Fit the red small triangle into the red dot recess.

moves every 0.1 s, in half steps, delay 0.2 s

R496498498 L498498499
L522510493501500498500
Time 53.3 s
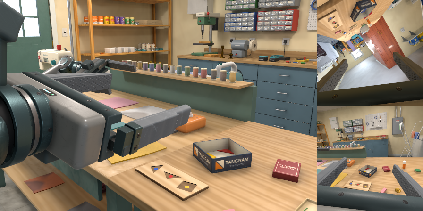C515 R495524349554507584581524446128e409587280 L472539482583507445553459574128e344572495

L557530485504500497500
L592546478
L615554474506500497500
L622556473510500498500
R498498499 L627554473517498502491
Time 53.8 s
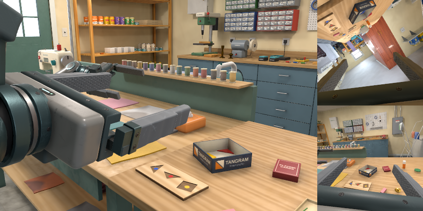C515 R495524349554507584581524446128e409587280 L479543481583507444553458574128e349575496

L629554472528494512500e604482560
L631554473540490523471e611452587
L630554475551486531500e628428600
L628552479558486537460
L625548481559486538500
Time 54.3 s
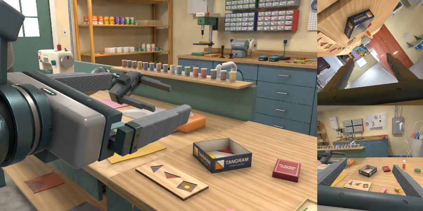C515 R495524349554507584581524446128e409587280 L507556475583520448554450567090e369575505

L619544487558486539500
L608540491554486539462
L590532495547488536500e669398540
L572526499540492532500e647396529
L560522502535494527500
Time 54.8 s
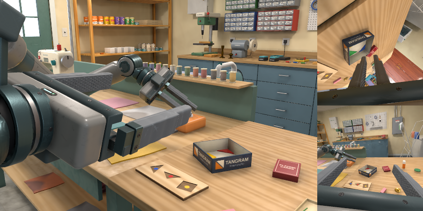C515 R495524349554507584580524446128e409587280 L529565470577554466563443552020e402558521

L555520503533494528488e625454481
L549520501531496532500e626488453
L544520498528498537500e630500437
L539520493526500541500e632498428
L538522492525500547500e634490420
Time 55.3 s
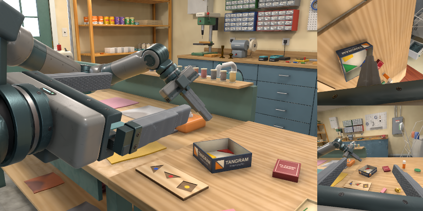C515 R495524349554507584580524446128e409587280 L543572470563576487574446541000e428545521

L535524493522502557500
L531524491519502564500
L529526488509504565500
L526526484502506562500
L526526484495506558500
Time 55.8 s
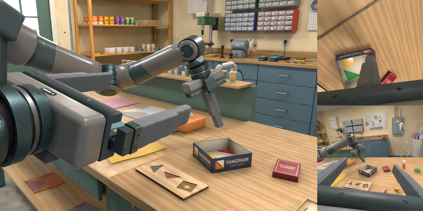C515 R495524349554507584580524446128e409587280 L551578469532595499589470533000e454544505

L519520485491506547500
hold
hold
L499500497
L498498499
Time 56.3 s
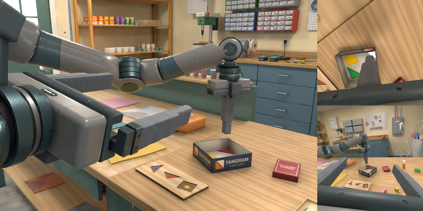C515 R495524349554507584580524446128e409587280 L556582467498600495595503530000e475536486

hold
hold
hold
hold
L495494497
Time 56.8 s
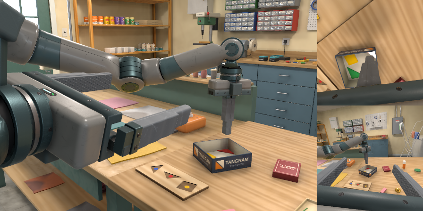C515 R495524349554507584581524446128e409587280 L556582467498600495595503530000e476535485

hold
hold
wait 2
L500522500502500501500
L503548499
L503572499
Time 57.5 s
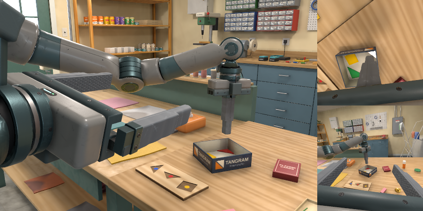C515 R495524349554507584581524446128e409587280 L556582467498600495595503530000e475536485

L501580498
L498568499500500500500
L497550501
L497528501
hold
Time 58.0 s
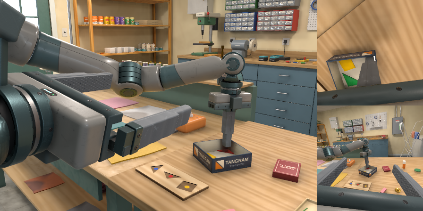C515 R495524349554507584581524446128e409587280 L556594467497600496595504530000e475540483

hold
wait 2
L497506496
L497508494
L493508487
L487508477
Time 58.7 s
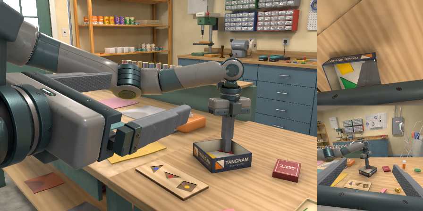C515 R495524349554507584581524446128e409587280 L556598467497600496595504530000e474541483

L483508468
L481508463
L477508461
L477508461
L477508461e495514497
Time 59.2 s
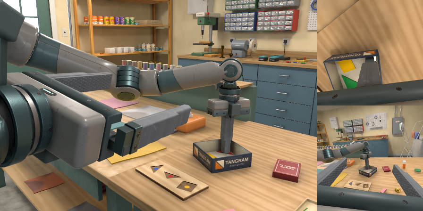C515 R495524349554507584581524446128e409587280 L555598465498600497595503530000e473543483

L479506462e496510498
L482498470
L488490480497496501512
L495488493499472502500
L502488505502442501513
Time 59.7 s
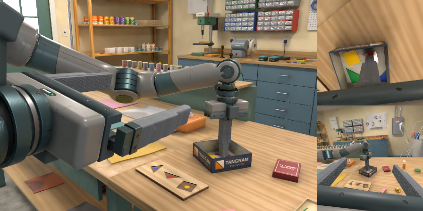C515 R495524349554507584581524446128e409587280 L552598458498600497595503530000e472545483

L503490511504420500500
L503494515505410498512
L505494516507406499500
L505496516507408499500
L503496511504432500500
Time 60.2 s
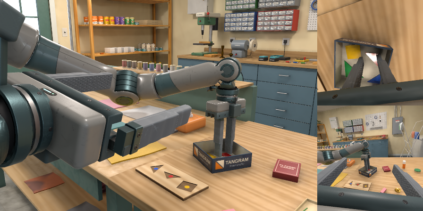C515 R495524349554507584581524446128e409587280 L552596458499600497579503562037e472547482

L500498504
hold
hold
hold
hold
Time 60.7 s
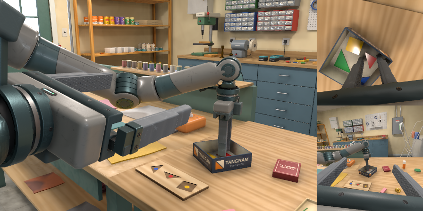C515 R495524349554507584581524446128e409587280 L553596460499600499546501589037e472548479

L502500501501490498500
L505504503501480498500e504514475
L504508505501480498500
L502510501
hold
hold
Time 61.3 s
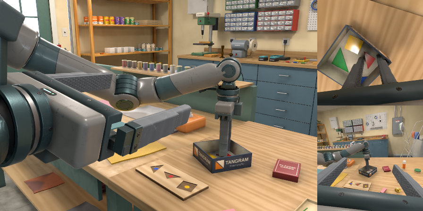C515 R495524349554507584581524446128e409587280 L554597461500600500539500592037e472550478

hold
L498498499
L498498499500500500494
hold
hold
hold
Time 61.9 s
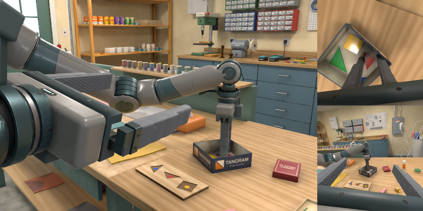C515 R495524349554507584581524446128e409587280 L554598461500600500537500593030e472551477

L498496499501500498492
hold
hold
hold
L496498498500500500494
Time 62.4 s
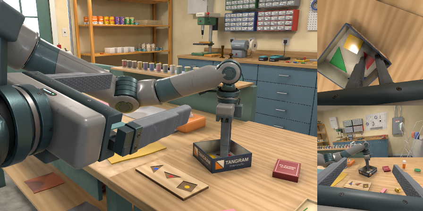C515 R495524349554507584581524446128e409587280 L554598461500600500537500593027e472551477

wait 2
L498466499
L496436498501502498500e515484492
L496418495502516492500
L488422489505536487500
L480438483509560478500
L471454474513580471500
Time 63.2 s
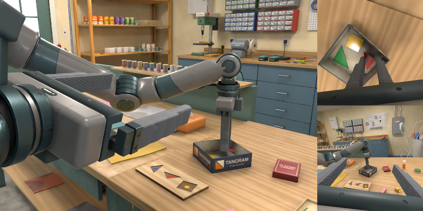C515 R495524349554507584581524446128e409587280 L554593461501600500538499593027e473550477

L465468464517594471500
L459476458521600473500e449510564
L455482452525604477500e455500560
L452486448528604481500
L451490447530604486500
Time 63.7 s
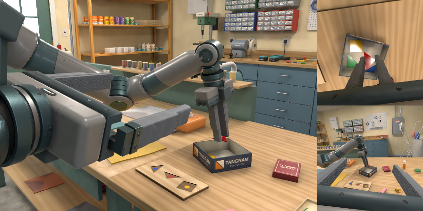C515 R495524349554507584581524446128e409587280 L549582456521598504577481561027e465552487

L449492447531604489500
L449494447532604494500
L447498446533604497500
L448498444533604501500
L447500446534604504500
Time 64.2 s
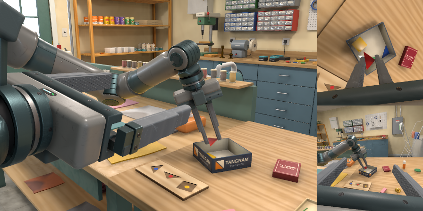C515 R495524349554507584581524446128e409587280 L540581446535594504593466491027e459550497

L447504446535604507500e511470510
L447506446533604510500
L449508447530604511500
L449512447528604515500
L449514447525606517500
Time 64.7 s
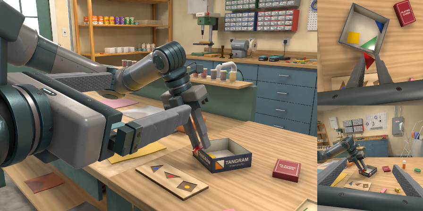C515 R495524349554507584581524446128e409587280 L530581436535594501563478426027e459545500

L450518449524606519500
L453522451520606522500
L454526454518606521500
L459532458516606522500
L463536463511602522500
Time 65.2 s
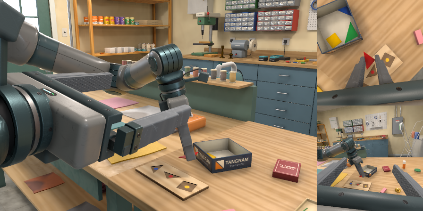C515 R495524349554507584581524446128e409587280 L521585426523597497499497400027e463541498

L474528473505574516500
L485516485503542508500
L492504494501518503500
L496500498
hold
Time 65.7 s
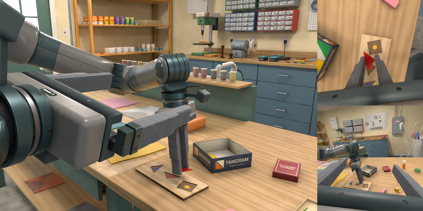C515 R495524349554507584581524446128e409587280 L515591419508600495443500418027e467541494

hold
L483508511
L467520524
L460526529
L465524525
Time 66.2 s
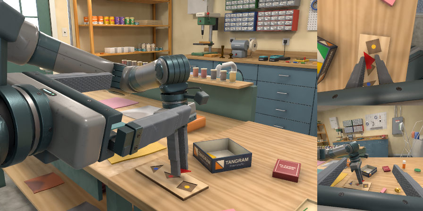C515 R495524349554507584581524446128e409587280 L514592420507600495441500419027e466541494

L477520515
L487514507
L495510502
hold
L497502501
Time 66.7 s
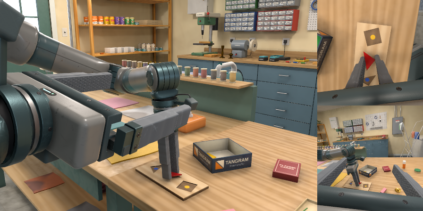C515 R495524349554507584581524446128e409587280 L509596424508600495441500419027e461542500

L496498503
L495498504
L495498506
L494500503503500504500
L495500502505500507500
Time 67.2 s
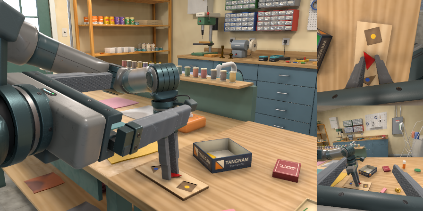C515 R495524349554507584581524446128e409587280 L508597424508600495441500419027e461542500

L496502498508500511500
L498502499509500514500
hold
hold
L498500499
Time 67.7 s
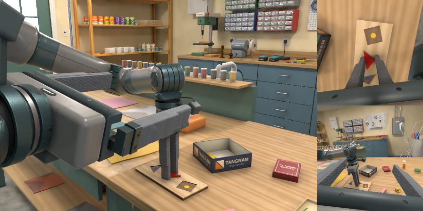C515 R495524349554507584581524446128e409587280 L508597425501600499441500419027e463542498

hold
hold
L498500499500500500510
L498498499500500500506
hold
L498496499500500500497
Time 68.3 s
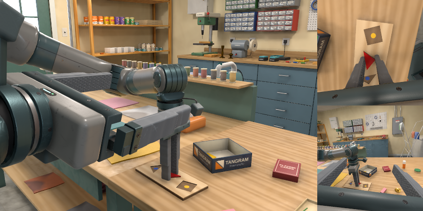C515 R495524349554507584581524446128e409587280 L508597425500600500441500419036e464542496

L497490501
L496486500500500500483
hold
hold
L497500501
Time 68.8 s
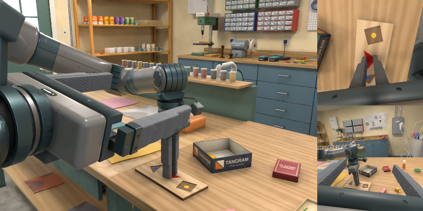C515 R495524349554507584581524446128e409587280 L508597425500600500441500419014e464542497

L497504501
L498508499
L498510499
hold
hold
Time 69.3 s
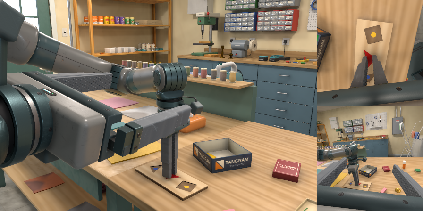C515 R495524349554507584581524446128e409587280 L508597425500600500441500419014e464542497

hold
hold
L496480500500500500515
L494454499501500498540
L487426500500500487536
L479410501498500474540
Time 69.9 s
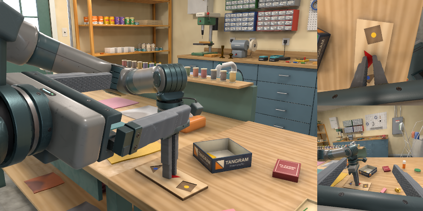C515 R495524349554507584581524446128e409587280 L508597425500600500441500419026e464542497

L468402501499500463500
L465398502497500458536e483458541
L463398501498500456500e490442542
L466402500497500458500e492440537
L473428500497500471500e495452527
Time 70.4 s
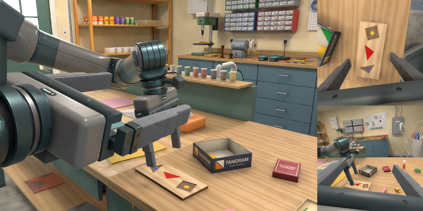C515 R495524349554507584581524446128e409587280 L504581425517599499442509419124e462536502

Le496478512
hold
L496494498
hold
hold
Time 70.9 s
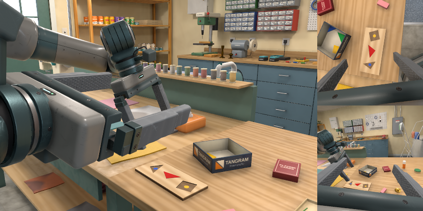C515 R495524349554507584581524446128e409587280 L500568426535594498445519419128e461528507

hold
hold
hold
hold
hold
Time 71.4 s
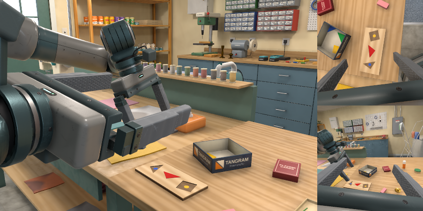C515 R495524349554507584581524446128e409587280 L499568426535594498444518419128e461528507

hold
hold
hold
hold
hold
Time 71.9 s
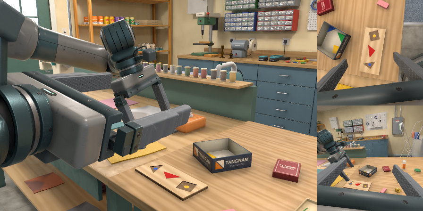C515 R495524349554507584581524446128e409587280 L499568426535594498444518419128e461528507

done
